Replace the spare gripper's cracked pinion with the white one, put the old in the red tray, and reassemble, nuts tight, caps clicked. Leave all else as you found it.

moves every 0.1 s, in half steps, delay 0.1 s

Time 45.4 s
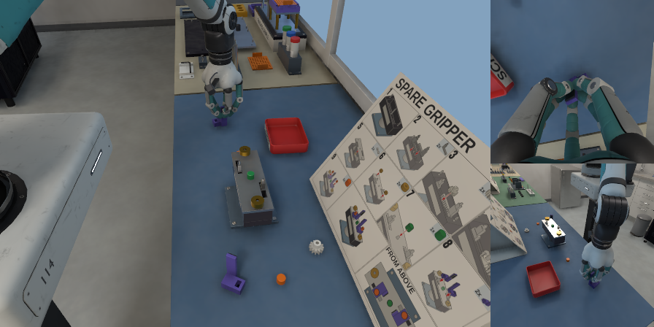C539 R480624458500600500461500592006t500490646i512496648m507509647r493509646l486495647e446499384

hold
Rt500506496i489504494m496492495r504492495l511504494
Rt500500501i499500500m500499500r500499500l501500500
Rt500499500i501500500m500501500r500501500l499500500
Rr499500500
R499502498t500500499i500500499m500500499r499500499l499500499
Rt500499499i501500499m501500499r499501499
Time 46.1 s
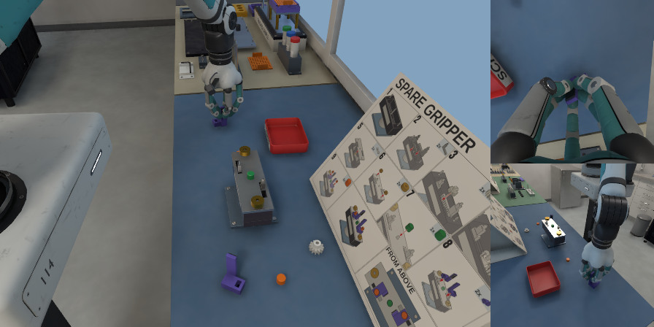C539 R480624458500600500461500592010t500488646i514495648m507511647r493511647l484494648e446499384

Rt500495499i504499499m503504499r497504499l496499499
Rt500490500i508498499m506507500r494507500l492498500
Ri506498499m505506500r495506500l495499499
Rt500496501i503499500m503503501r498503501l498500500
R497490497l501501500
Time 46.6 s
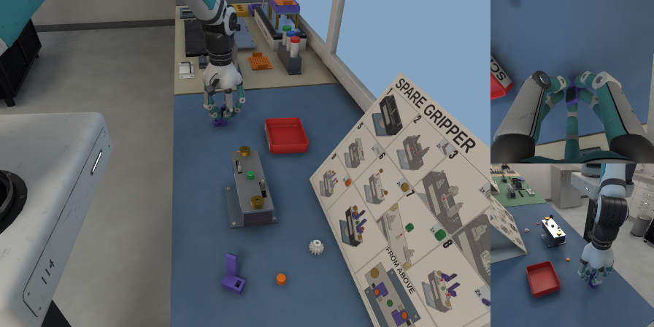C539 R480625458500600500461500592026t500479646i521493646m512517646r488517646l478493646e446499384

R497476497
R499462498i499500500
R499454498m499500500l501500500
R499448496500502500500
R501440492500504500500
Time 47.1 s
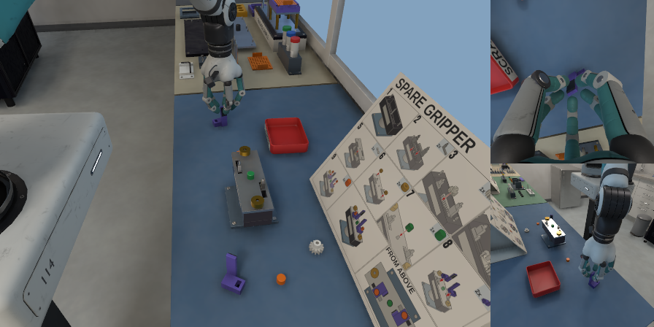C539 R480617458500600500461500592026t500479647i520493647m513517647r488517647l480494647e445494381

R505430478500508500500
R507424455500512500500
R512430433500516500500
R516444413500520500500
R520460402500522500500
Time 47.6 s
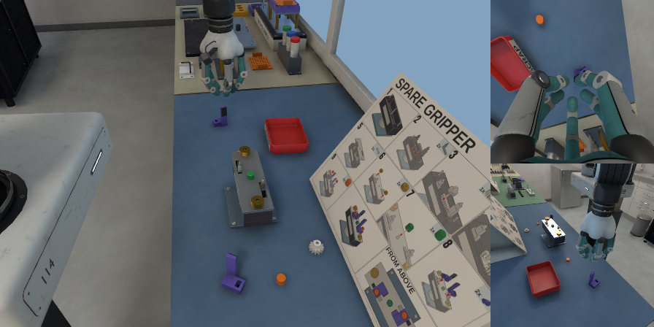C539 R482599447501600500471500596026t500479647i520493647m512517647r488517647l480494647e443479368

R521472397498524501500
R522482395498526501500
R522490395500526500500
R521496394500526500500
R520500392498526501500
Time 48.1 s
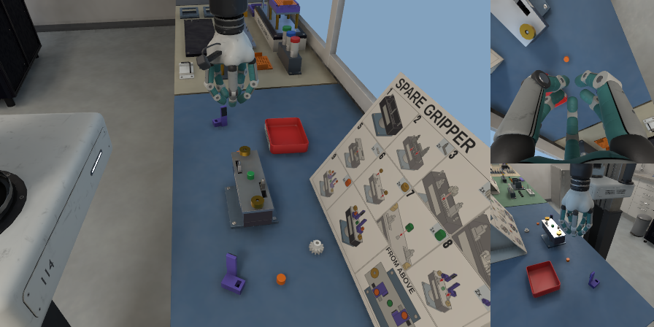C539 R488594420500600501494499600026t500479647i520493647m512517647r488517647l480494647e442467351

R521506394497524500500
R521510394499522498500
R521514397500520500500
R519518401500518500500
R518522415497516500500
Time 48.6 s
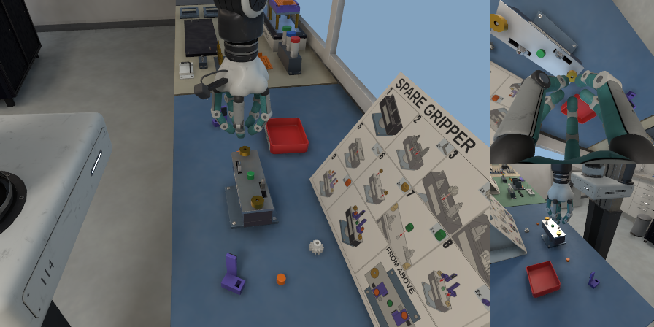C539 R494597392500600501515499599026t500479647i520493647m512517647r488517647l480494647e442462339

R513524432497512500500
R508524454
R504524476500502500500
R499518490
R497508497
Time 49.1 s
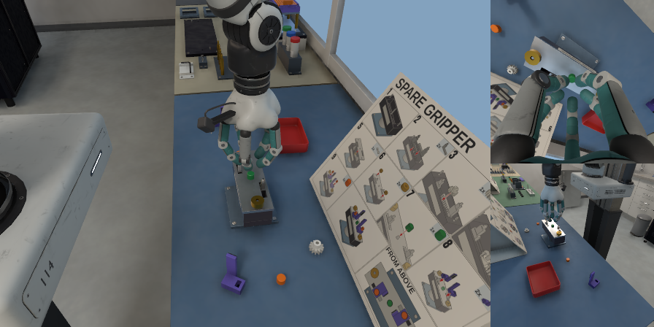C539 R497604379499600500523500597026t500479647i520493647m512517647r488517647l480493647e446463338

hold
hold
R499498498
R499504498t500501500i499501500m500499500r500499500l501500500
R499516498
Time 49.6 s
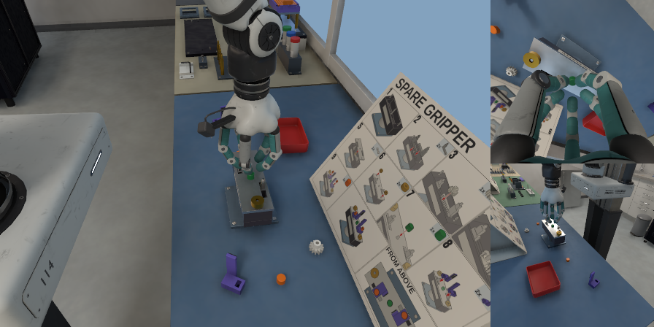C539 R497605379500600500523500597026t500480647i520493647m512517647r488517647l480493647e446463338

R499522498
R500522500
R499520498
R499518498
R497514497
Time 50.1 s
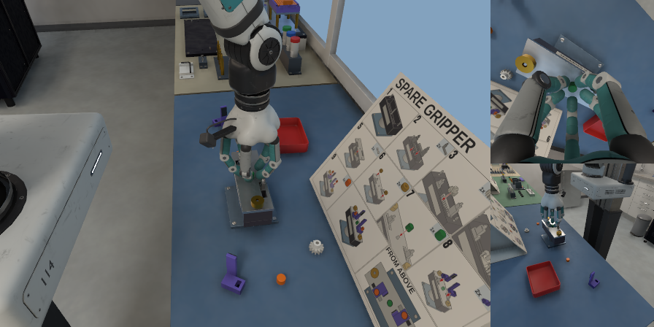C539 R497611379500600500523500597025t500480647i519494647m512517647r488516647l481494647e450466341

hold
hold
hold
R499498498t500503500i496501500m498497500r502497500l503501500
Rt500505500i495501500m497495500r503496500l505501500
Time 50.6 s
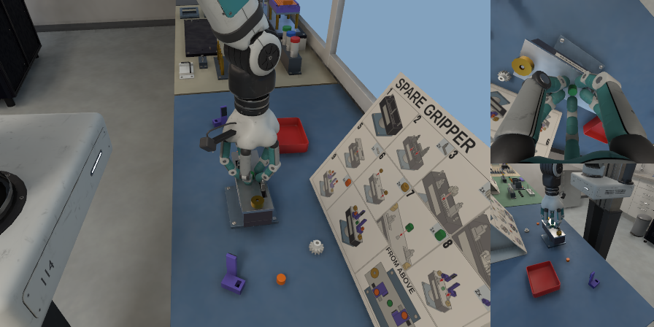C539 R497612379500600500522500597023t500481647i518494647m512516647r488516647l481494647e450466342

Rt500505500i495501500m497495500r503496500
Rt500505500i495502500m496495500r504495500l505501500
Rt500505500i495502500m496495500r504495500l505502500
Rt500503500i494502499m499499499r504495499l505502500
Rt500505497i492503495m495493495r505493495l507502496
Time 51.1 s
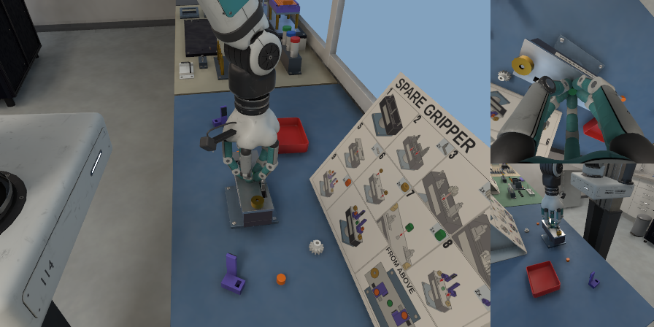C539 R497611379500600500523500597012t500487648i513496648m508512648r492511648l487496648e450466341

Rt500515490i479507485m486481485r513482485l520506486
Rt500523483i469510473m480472474r520473473l530510474
Rt500525482i466511470m479470470r521471470l532511471
R497496497l532511473
R497492497i467512472
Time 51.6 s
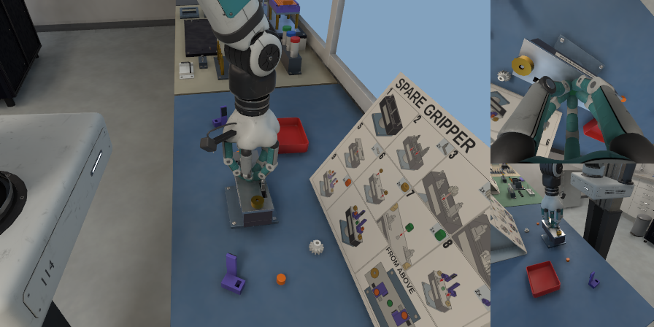C539 R497612379500600500522500597009t500489646i511495646m507511647r493510646l489497646e451466342

R497488497l531510474
R497484497
R497480497
R499484498
R500488500i468513472
R500486500
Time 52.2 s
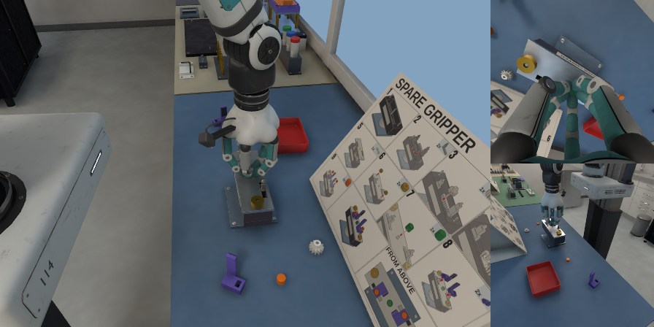C539 R497609379500600500523500597008t500489646i511495646m507511647r493510646l489496646e449465340

R497488497
R497492497
hold
hold
R499484498t500521485i470512475m482472474r519474475l528509477
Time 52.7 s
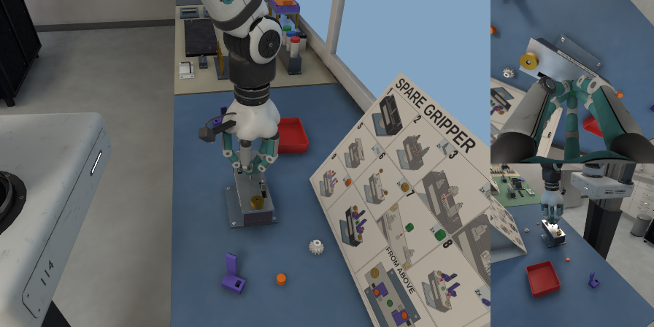C539 R497607379500600500523500597008t500489646i511496646m507511647r493510646l489496646e448464339

R496470498499502498500t500518488i474511480m485475480r517478480l524508482
R489464496500510497500t500515490i478510483m487478483r515481483l520507485
R481468493500520500500t500513492i480509486m489480486r513483486l518506488
R467486486500530500500t500512493i482509487m490482487r512484487l516506489
R451510481500542500500t500511493i483508488m490483488r511485489l515506490
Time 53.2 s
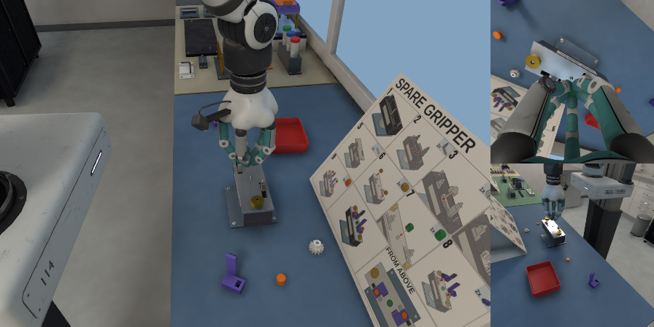C539 R494600378500600500532500595009t500488646i512496647m508511647r492510647l489496646e441461335

R438536479500560500500t500511494i484507489m491484489r511486490l514505491
R434554477501578502500t500510494i484507490r510487490l513505492
R437566477503588500500i485506490m492485490
R444572479502588499500r510488490l512505492
R453574482500578500500t500510495i485506491r510488491
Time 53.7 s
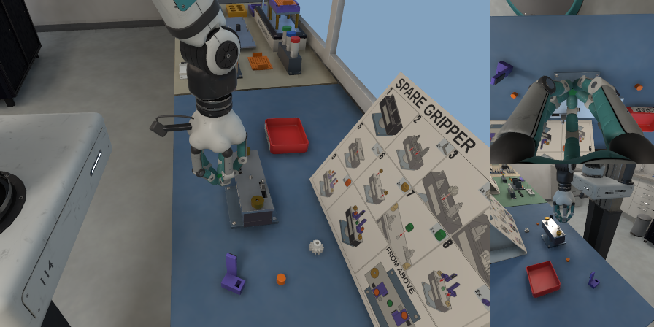C539 R478613373501600500583499556010t500488646i513496647m508510647r492510647l488496646e442462340

R462572485501566502500
R475562489501546502500m492486491r509489492l512504493
R489548493500526500500
R497536497500512500500
R499526498
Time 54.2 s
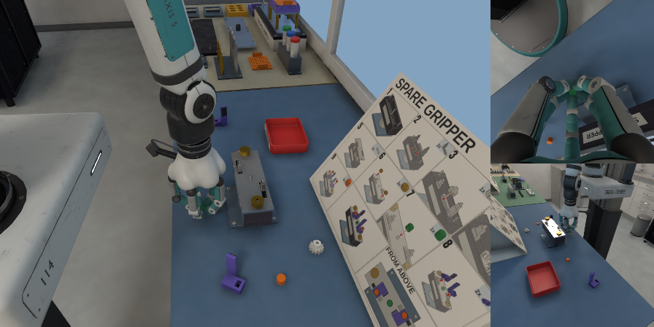C539 R472630371500600500599500514010t500487647i513496647m508510647r493510647l488496646e451470350

R499512498
hold
R497500497
hold
Rt500507496i489505493m494490493r507492494l509503495
R499498498t500503498i496502498m498496498r502497498l503501498
Rt500499500i501500500m500501500r500501500l499500500
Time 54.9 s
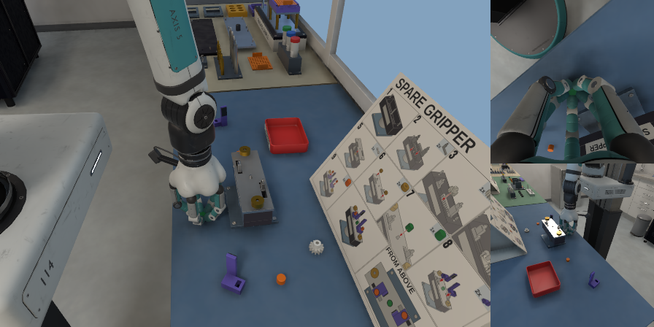C539 R472632371500600500599500514011t500487647i513496647m508511647r492511647l487495646e452472351

hold
R499498498t500499500i501500500m501500500r500500499
Rm501500500r500500499l499500500
Rt500497500i503499500m502502500r498502500l497499500
Rt500494500i507498499m504506499r496506500l493498500
Rt500491500i509497499m506508499r494508500l491497500
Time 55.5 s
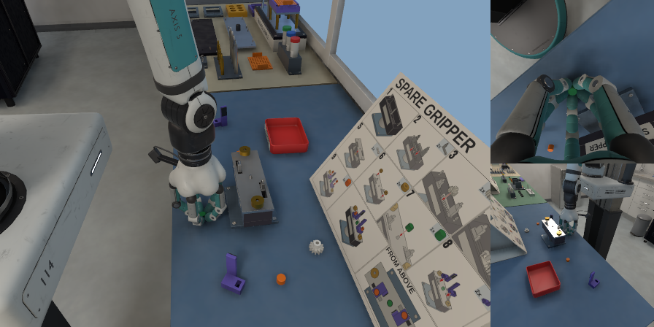C539 R472632371500600500599500514016t500484647i516495647m510513647r491513647l485495646e452472351

Rt500492500
Rm503504500
R499496498
R499484498l499500500
R499470498502502499500
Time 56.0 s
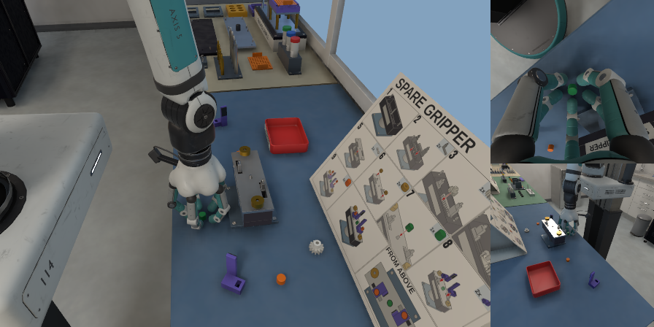C539 R472632371500600500599500514034t500475647i524492646m515520646r485520647l477492646e451471350

R499458496502512499500
R502452496500526500500
R506446495500550500500
R510444494500572500500
R516448492500586500500
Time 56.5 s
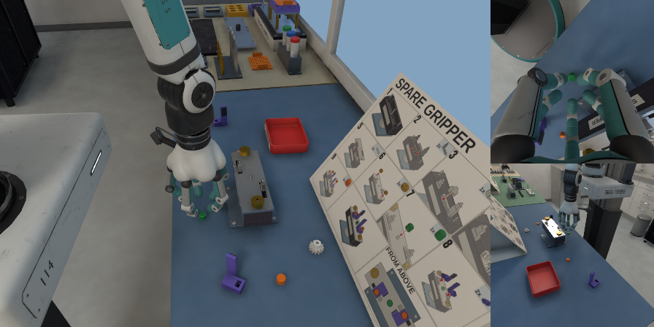C539 R473620370501600500599499486035t500475647i524492646m515520646r485520647l477492646e443463340

R521454491500590500500
R525460489501590502500
R528464487501592502500
R530468486500592500500
R530472486500592500500
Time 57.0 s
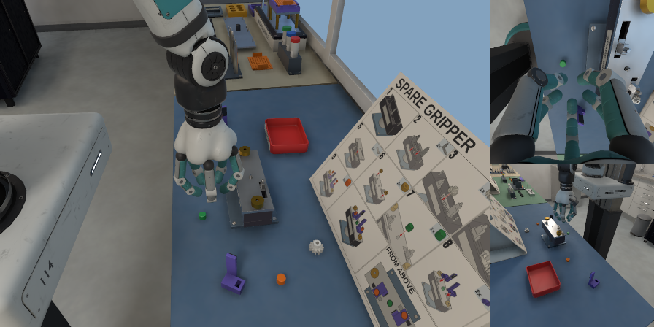C539 R479609368500600501556500417035t500475647i524492646m515520646r485520647l477492646e438459333

R533474486500592500500
R536476483500592500500
R540480482500592500500
R540482482500590500500
R541488481500586500500
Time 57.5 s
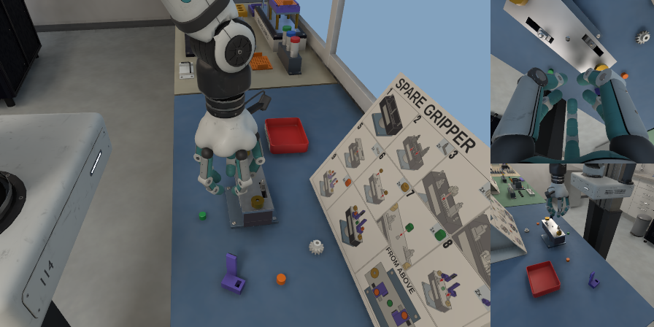C539 R489603364500600501474501403035t500475647i524492646m515520646r485520647l477492646e439458329

R544492481500578500500
R540500482500564500500
R530508486499548498500
R518518490499528498500
R506522495500514500500
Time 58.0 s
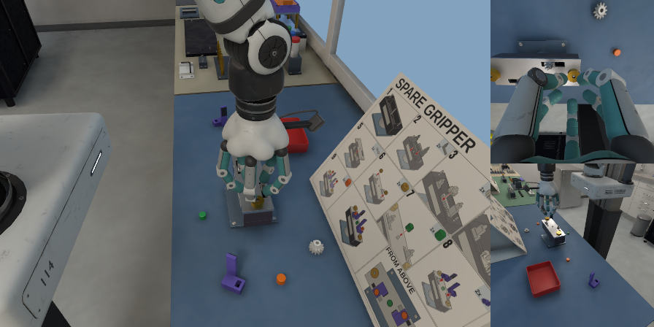C539 R499603360500600500424500435035t500475647i524492646m515520646r485520647l477492646e445460329

hold
R499502498
hold
hold
R499506498t500501500m499500500r501499500
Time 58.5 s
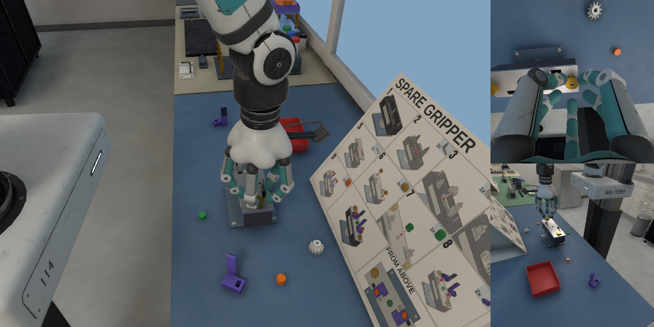C539 R500606360500600500422500437035t500475647i524492646m515520646r485520647l477492646e446461330

R499514498t500505498i495501498m497496498r504495498l505502498
R499518498t500502500i499500500m499499500r501499500l501500500
R497518500t500502499i498501499m499498499r502498499l502501499
R497518500500502500500t500499501i501500501m500501501r499501501l499500501
R499516498
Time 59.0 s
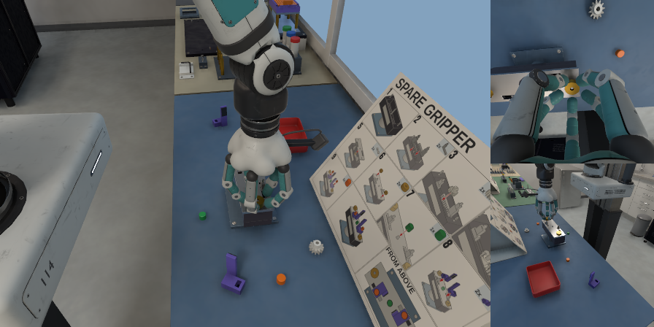C539 R500610360500600500422500438029t500478646i522493646m514519646r487518646l479493646e450463332

hold
hold
R497498497
hold
Rt500503500i499500500m499498500r501499500l502500500
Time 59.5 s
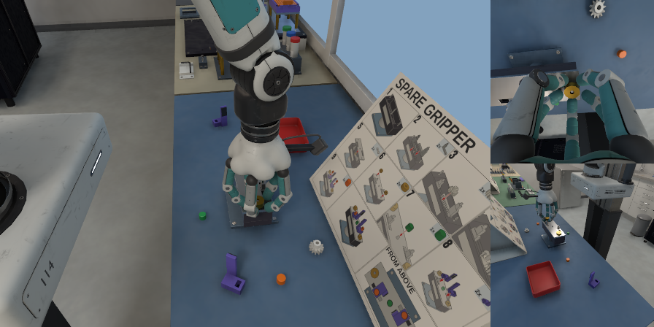C539 R500612360500600500422500438031t500477647i523493646m514519647r487518647l478493647e451464333

R499498498500498500500t500506500i496501500m498496500r503496500l505501500
R499498498500496500500t500506500i496501500m497496500
R497498497500490500500t500506500i495502500m497496500r503496500l505502500
R496498498500478500500t500501499i495502500m497496500l505502500
R496498498500444500500t500500499i495502500m497496500r500500499l500501500
R497500497500412500500t500507497i495501497m497496497r504495497l505502497
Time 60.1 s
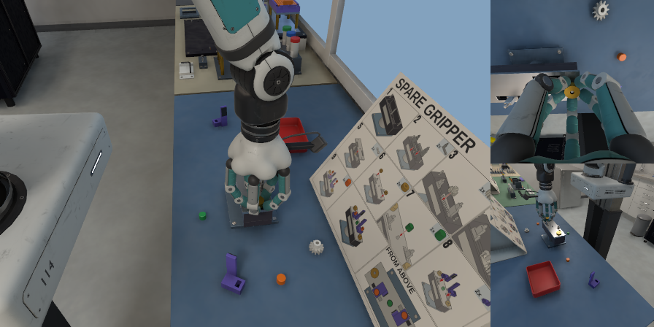C539 R500612360500600500431500428022t500481648i518494647m511515647r489515648l483494648e451464333

R497500497502396499500t500514494i487504492m492489492r510488492l514505492
R497500497500392500500t500520490i479506486m488482486r514481487l522507486
R497498497500392500500t500520488i478507485m487480485r515480485l523507484
R497498497500392500500r514480485l523507485
R497498497500392500500t500519489l522506485
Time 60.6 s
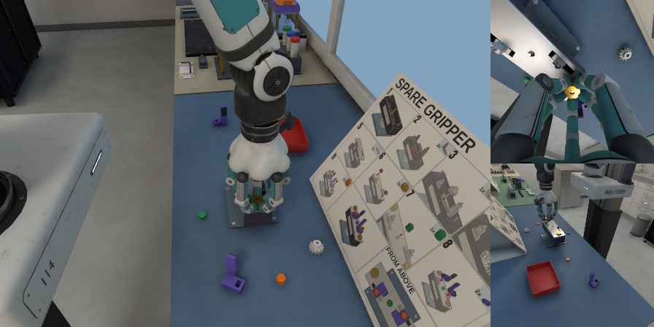C539 R500612360500600500519500402018t500483647i516495646m509514646r491515646l484495646e451464333

R497498497499392498500m488480485r513479485
R497498497500392500500
R497498497500392500500
R497498497500392500500
R497498497500392500500
